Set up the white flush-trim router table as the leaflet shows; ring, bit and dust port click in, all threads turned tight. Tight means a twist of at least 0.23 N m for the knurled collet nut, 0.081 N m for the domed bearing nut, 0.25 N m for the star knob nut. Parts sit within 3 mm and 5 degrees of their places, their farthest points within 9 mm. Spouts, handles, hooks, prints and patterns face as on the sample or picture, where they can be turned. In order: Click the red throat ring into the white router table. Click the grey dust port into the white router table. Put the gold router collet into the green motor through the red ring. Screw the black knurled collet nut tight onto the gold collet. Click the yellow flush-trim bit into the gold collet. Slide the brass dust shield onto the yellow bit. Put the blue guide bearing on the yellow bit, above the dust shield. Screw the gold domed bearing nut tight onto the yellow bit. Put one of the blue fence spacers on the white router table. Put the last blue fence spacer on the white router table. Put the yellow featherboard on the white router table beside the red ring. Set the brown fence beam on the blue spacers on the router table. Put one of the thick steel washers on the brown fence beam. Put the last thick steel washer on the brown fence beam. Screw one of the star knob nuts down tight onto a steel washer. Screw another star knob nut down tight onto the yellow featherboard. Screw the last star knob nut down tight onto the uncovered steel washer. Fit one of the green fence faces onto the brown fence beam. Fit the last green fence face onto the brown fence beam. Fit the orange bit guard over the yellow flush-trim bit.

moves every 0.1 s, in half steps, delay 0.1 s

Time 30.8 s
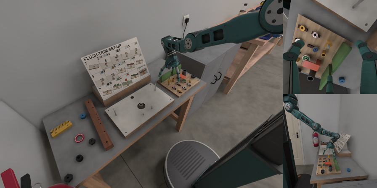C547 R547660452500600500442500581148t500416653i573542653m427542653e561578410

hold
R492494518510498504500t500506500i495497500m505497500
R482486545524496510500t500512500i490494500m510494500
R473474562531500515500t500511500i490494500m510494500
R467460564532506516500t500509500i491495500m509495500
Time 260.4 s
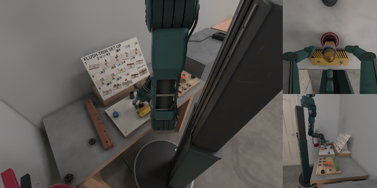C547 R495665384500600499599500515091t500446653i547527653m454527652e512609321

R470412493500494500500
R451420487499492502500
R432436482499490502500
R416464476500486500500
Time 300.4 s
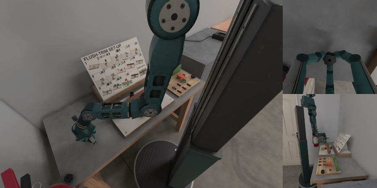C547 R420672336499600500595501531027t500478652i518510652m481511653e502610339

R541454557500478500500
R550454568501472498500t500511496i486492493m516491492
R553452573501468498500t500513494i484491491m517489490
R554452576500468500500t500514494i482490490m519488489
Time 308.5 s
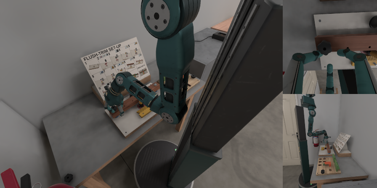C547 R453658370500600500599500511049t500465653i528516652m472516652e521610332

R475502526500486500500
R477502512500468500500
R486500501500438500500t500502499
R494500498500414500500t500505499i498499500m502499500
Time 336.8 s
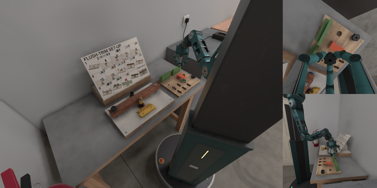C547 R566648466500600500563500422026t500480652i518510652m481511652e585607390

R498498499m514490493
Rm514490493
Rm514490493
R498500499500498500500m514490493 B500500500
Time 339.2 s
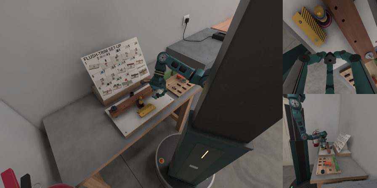C547 R513660393501600500538499593025t500480652i518510652m481511652e574609375

R469518459499466502500m520486488
R484522479499486502500m520486488
R495516493t500511496i487493494m514490493
Rm514490493
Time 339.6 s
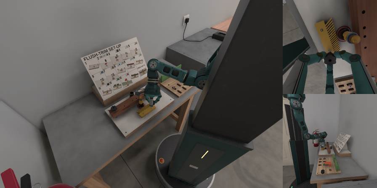C547 R507664385500600500517500599025t500480652i518510652m481511652e570608375

R502500501500500500500m514489492
Rm514489492
R500502500m514489492
R500510500m514489492
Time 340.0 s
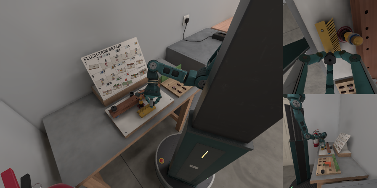C547 R507664385500600500517500599026t500480653i518510652m481511652e570608375

R500518500m514489492
R500520500m514489492
R498516499t500512495m514489493
R498516499m514489493
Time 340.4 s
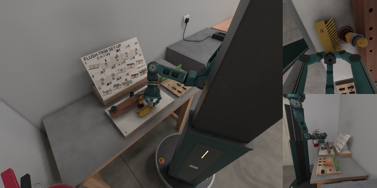C547 R507667385500600500517500599026t500480653i518510652m481511652e570608375

R500520500t500513494i485492492m516488491
Rt500515493i483490491m519489490
Rt500516492i482489490m521488489
hold
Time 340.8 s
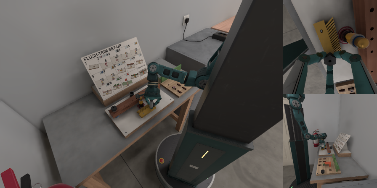C547 R507668385499600500517500599025t500481652i518510651m481511652e570608375

R500518500
R500514500
R500504500
R500494500
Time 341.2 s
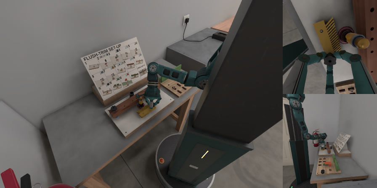C547 R507667385499600500517500599025t500481652i518510651m481511652e570608375

R500482500
R500476500t500514494i484491492m518490491
R501482498t500511495i487493494m515492493
hold
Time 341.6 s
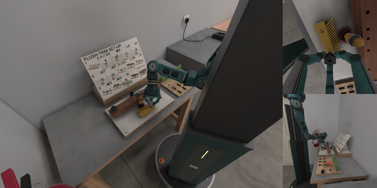C547 R507664385500600500517500599026t500480652i518510651m481511652e570608375

R500498500
hold
hold
R499502502
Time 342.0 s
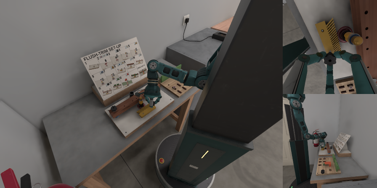C547 R507664385500600500517500599026t500480652i518510651m481511652e570608375

R500510500
R498518499
R497516497
R496510499
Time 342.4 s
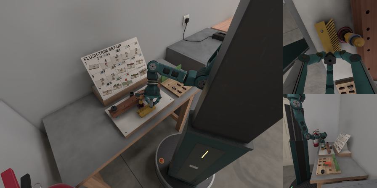C547 R507666384500600500517500599026t500480652i518510651m481511652e570608375

hold
R502502501
hold
R504502501
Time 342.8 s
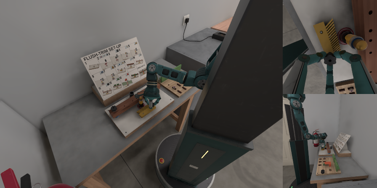C547 R506667385500600500517500599026t500480652i518510651m481511652e570608375

hold
R499500502
R497500500
R496502499
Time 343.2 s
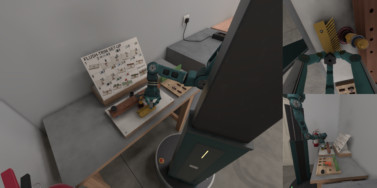C547 R507667385500600500517500599026t500480652i518510651m481511652e570608375

hold
R498500499t500513495i486491493m516491493
R501500498t500514494i484490491m518490491
R503502500t500516493i482489490m520489490
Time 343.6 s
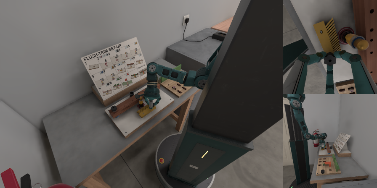C547 R507667384500600500517500599026t500480652i518510651m481511652e570608375

R502506501t500512495i487492493m515492493
R500508500i487492493
R500510500i487491493
R500510500i487491493
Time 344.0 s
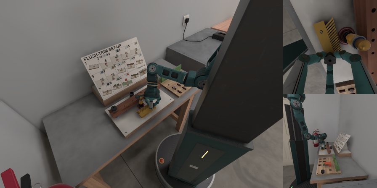C547 R507669384500600500517500599026t500480652i518510651m481511652e570608375

R499506502
Ri486491493m515491493
Rt500514493i484490491m517490491
Rt500516493i482489490m519489490
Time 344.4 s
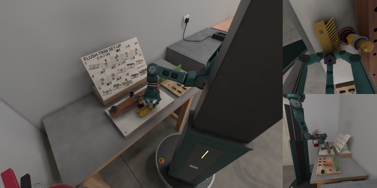C547 R507669384500600500517500599025t500480652i518510651m481511652e570608375

R499504502500506500500t500519491i478486487m523487487
R499504502500544500500t500521490i476485485m526485485
R499504502500586500500t500521489i476485484m526485484
R499504502500608500500i476485484
R499504502502612501500i476485484
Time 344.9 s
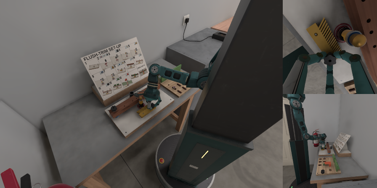C547 R507670385501600500562500578025t500481652i517510651m481511652e577610372

R500504503502612501500
R500502503500604503500t500516492i481488489m520488489
R502500501500566503500t500506498i493496497m507496497
R507496504502528501500t500499500i501500500m499500500
